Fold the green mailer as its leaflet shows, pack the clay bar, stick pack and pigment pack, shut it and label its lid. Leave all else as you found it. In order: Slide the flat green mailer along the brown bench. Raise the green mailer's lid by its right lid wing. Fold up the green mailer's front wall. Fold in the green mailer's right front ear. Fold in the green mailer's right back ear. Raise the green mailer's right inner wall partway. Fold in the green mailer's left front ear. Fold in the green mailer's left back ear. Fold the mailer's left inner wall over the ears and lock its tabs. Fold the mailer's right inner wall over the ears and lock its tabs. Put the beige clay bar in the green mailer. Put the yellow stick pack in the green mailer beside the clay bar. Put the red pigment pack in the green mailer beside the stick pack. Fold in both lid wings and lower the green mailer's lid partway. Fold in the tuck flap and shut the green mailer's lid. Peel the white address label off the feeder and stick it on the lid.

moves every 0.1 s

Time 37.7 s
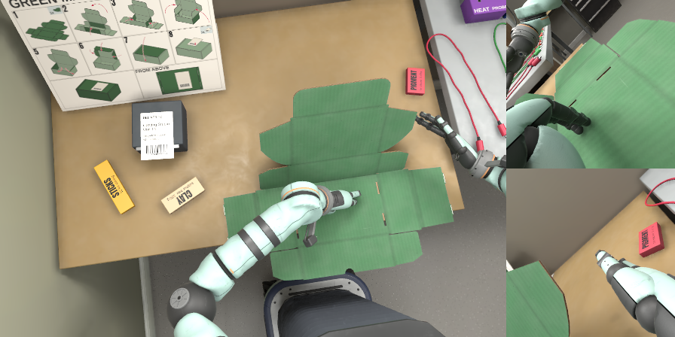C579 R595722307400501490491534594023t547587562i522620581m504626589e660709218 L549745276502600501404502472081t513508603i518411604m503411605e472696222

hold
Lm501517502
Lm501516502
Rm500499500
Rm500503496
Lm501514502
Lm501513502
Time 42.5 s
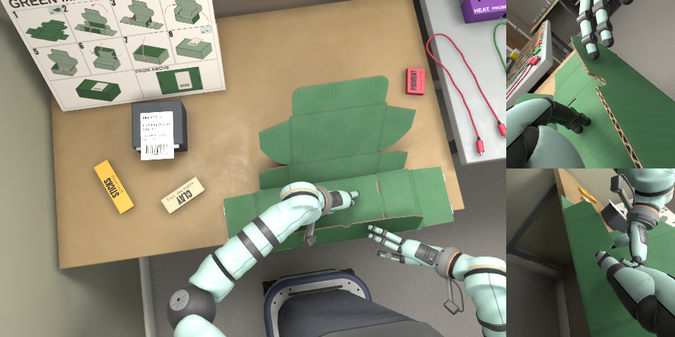C579 R583741250488599507415486551025t547587562i522620581m506630582e639724176 L548745275502600501404502472081t513508603i518411604m503409605e472697222

R499504513496501495500m494503496
R499504508497501496500
R500502504m495501499
Rm496500501 Lm501506502
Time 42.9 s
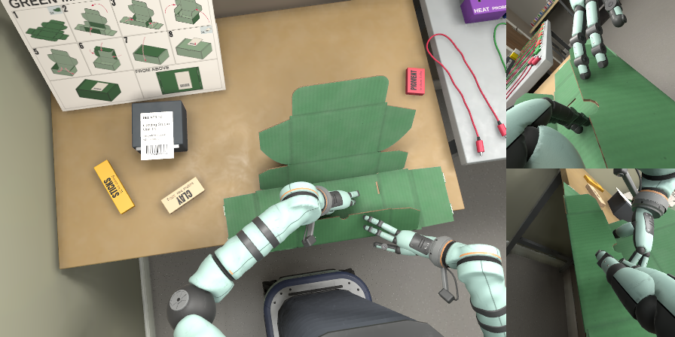C579 R583742254494600504414493551027t547587562i522620581m503633578e639724182 L548745276502600501404502472081t513508603i518411604m503409605e472697222

Rm496500502
Lm501507502
Rm496499502
R500501501
Rm496499502 Lm502507502
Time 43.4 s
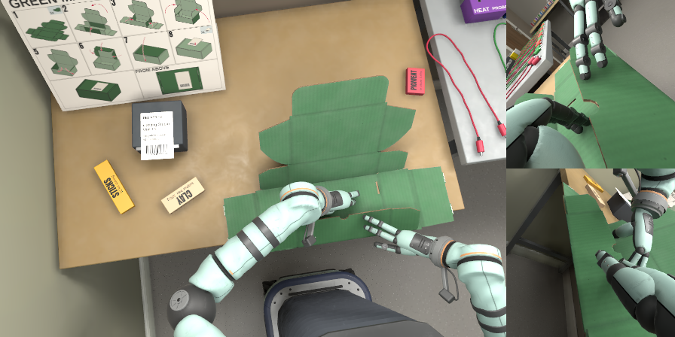C579 R583742254494600504414492551027t547587562i522620581m503633580e639724182 L548745276502600501404502472081t513508603i518411604m503409605e472697221

Rm496498503 Lm502508502
Rm496497504 Lm502508503
Rm497494507
Rm497494508
Rm497493508 Lm501508502
Rm497493508
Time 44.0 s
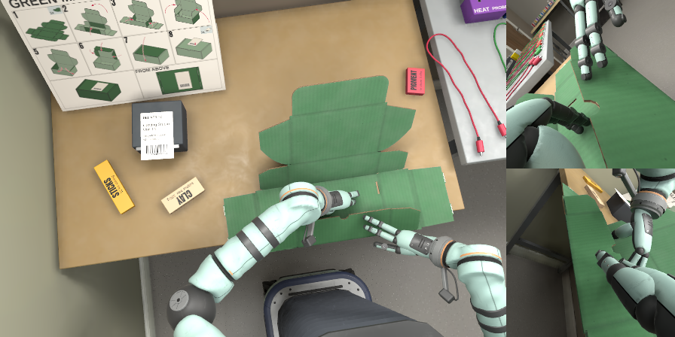C579 R583742254493600505415492551026t547587562i522620581m503632582e639724182 L548745276502600501404502472081t513507603i518411604m503409605e472697221

Rm497493508 Lm502509502
Rm497493508
hold
Rm497492508
hold
Rm498492509 Lm501510502
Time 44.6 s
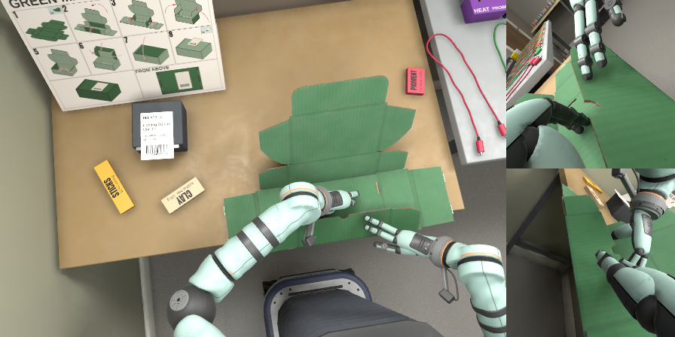C579 R583742254493600505415491551025t547587562i522620581m503630584e639724182 L548745276502600501404502472081t514507603i518411604m503409605e472697221

hold
Rm498492509
Rm498493508
Rm497493507 Lt500499500
hold
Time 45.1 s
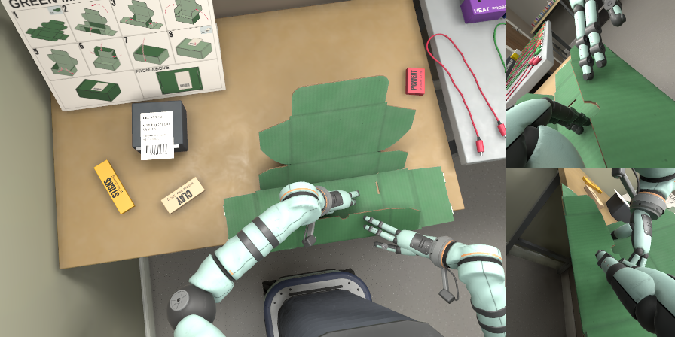C579 R583742254493600505415491551025t547587562i522620581m504630585e639724182 L548745276502600501404502472081t514507603i518411604m503410605e472697221

hold
Rm497492508
Rm497491508 Lm502510501
hold
R501502499499500499500m497491508 Lm502511501
